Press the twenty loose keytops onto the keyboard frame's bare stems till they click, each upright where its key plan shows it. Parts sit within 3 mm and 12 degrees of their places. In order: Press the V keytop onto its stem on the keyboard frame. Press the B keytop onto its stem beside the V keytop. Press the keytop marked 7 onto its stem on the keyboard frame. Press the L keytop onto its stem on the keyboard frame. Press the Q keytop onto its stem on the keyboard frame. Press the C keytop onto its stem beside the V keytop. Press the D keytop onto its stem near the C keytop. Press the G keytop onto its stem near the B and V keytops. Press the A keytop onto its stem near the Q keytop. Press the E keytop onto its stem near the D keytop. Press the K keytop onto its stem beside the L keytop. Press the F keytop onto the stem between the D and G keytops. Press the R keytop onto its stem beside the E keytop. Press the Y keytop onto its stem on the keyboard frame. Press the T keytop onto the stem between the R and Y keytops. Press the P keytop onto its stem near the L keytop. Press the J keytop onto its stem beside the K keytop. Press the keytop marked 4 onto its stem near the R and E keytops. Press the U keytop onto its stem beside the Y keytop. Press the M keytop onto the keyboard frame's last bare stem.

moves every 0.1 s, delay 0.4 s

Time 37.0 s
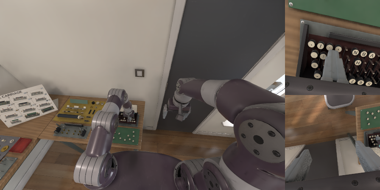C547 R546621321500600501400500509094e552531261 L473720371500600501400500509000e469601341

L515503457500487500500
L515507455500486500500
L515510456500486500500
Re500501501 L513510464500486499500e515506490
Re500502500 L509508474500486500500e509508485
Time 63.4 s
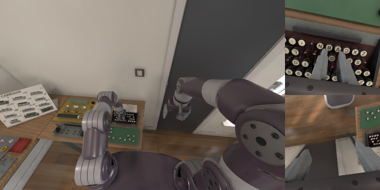C548 R546620321500600500400500509094e553530260 L454719372501600500401501511019e455603337

L500503499
L500507499
L501510499
L501513499
L500514499
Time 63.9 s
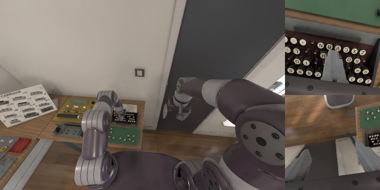C548 R546620321500600500400500509094e553530260 L454718372500600500401500511000e455602336

hold
hold
hold
L500500499
L501489498499498499522
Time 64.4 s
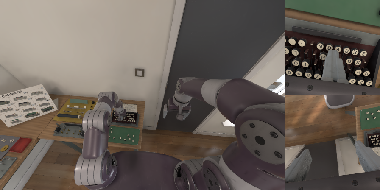C547 R546621322500600501400500509094e552530262 L454719374500600501401500511000e455604339

L504487494500487500500
L507492486500475500500
L511497476500461500500
L514499469500450500500
L517501464500446500500
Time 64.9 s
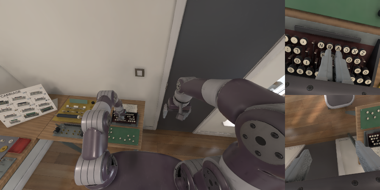C548 R546620321500600500400500509094e553530259 L455716371500600500400500502022e456599335

L519503461499445500500
L519505460499445500500
L519507460500445500500
L518507463500445500500
L515507467500445500500
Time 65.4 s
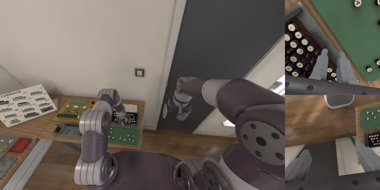C548 R546620321500600500400500509094e553530260 L463717355500600500437500422022e462594332

L511506475500446500500
L508505484500448499500
L505507491500457499500
L502509496500470500500
L500506500500485500500
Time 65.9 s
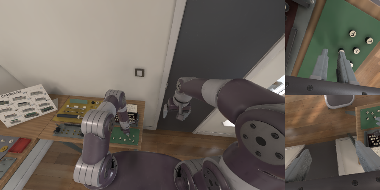C548 R546620321500600500400500509094e552530260 L471721336500600500536500407022e470595328

hold
hold
L500499499500500500500
hold
hold
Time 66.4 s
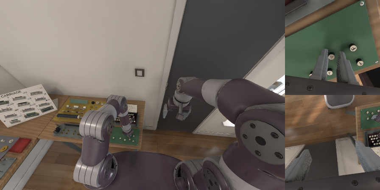C548 R546621321500600500400500509094e553530260 L473724334500600500576500434022e471598325

L500503499
L500506499
L499504499
L499501499500500500488
L500500499
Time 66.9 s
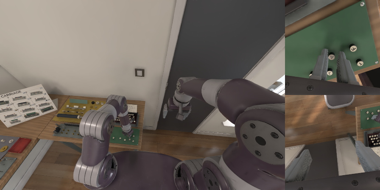C548 R546620321500600500400500509094e553530260 L473725334500600500576500435022e471599325

hold
hold
hold
hold
L500498499500502500500
L500491499500510500496
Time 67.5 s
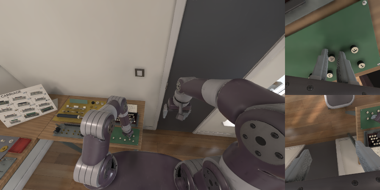C548 R546620321500600500400500509094e553530260 L473726334500600500576500435014e471600325

L499484500500521500505
L494486505500534500500
L487492513500545500500
L478494522500549500500
L471492529500550500500
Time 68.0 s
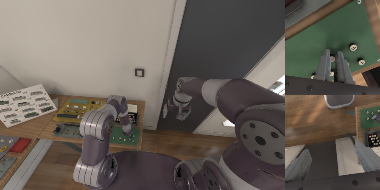C548 R546621321500600500400500509094e553530260 L473723334500600500564500423014e471597325

L465491534500551500500
L462491537500551500500
L461492540501551500500
L461494540501552500500
L464495537501551501500
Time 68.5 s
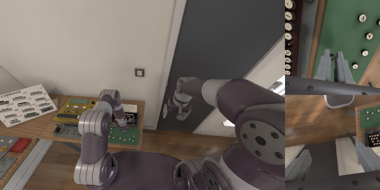C548 R546621321500600500400500509094e553530260 L460718348500600500476500403014e459593332

L469496533501550501500
L477498525501545500500
L484499517501538500500
L493502509501526501500
L499505502500515501500
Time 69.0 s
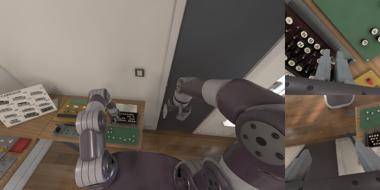C548 R546620321500600500400500509094e553530260 L440715369500600500406500466014e446598335

L501504499500507500500
hold
hold
hold
L500501499
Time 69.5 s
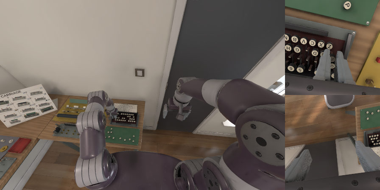C548 R546620321500600500400500509094e553530260 L435717374500600500400500509014e443602336

L501503499
L501504499
L500503499
L500501499
hold
hold
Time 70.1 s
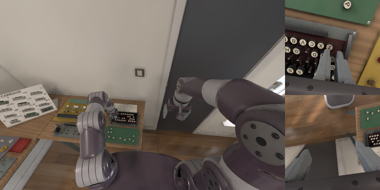C548 R546620321500600500400500509094e553530260 L436719374500600500400500509014e443604336

L501500499500500500510
L501500499500500500505
L501499499
L501496499
L500494499500500500481
L500495499
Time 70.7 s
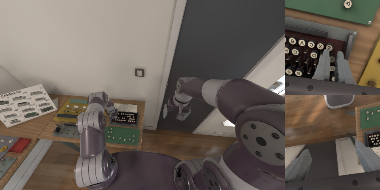C548 R546620321500600500400500509094e553530260 L435719374500600500400500509023e443604336

hold
L500503499
L500508499
L500510499
L501512499
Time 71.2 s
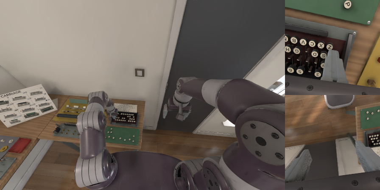C548 R546620321500600500400500509094e553530260 L436718374500600500400500509000e443603336

L501513499
hold
hold
L500500499
L500489497499498500522
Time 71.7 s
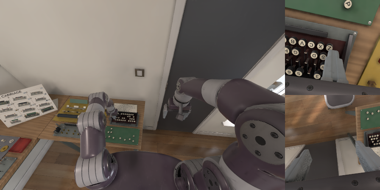C547 R546620321500600501400500509094e552530262 L435719376500600501400500509000e442605338

L499487490500490500500
L499492479500479500500
L498497465500466500500
L496499455500457500500
L495503450500454500500
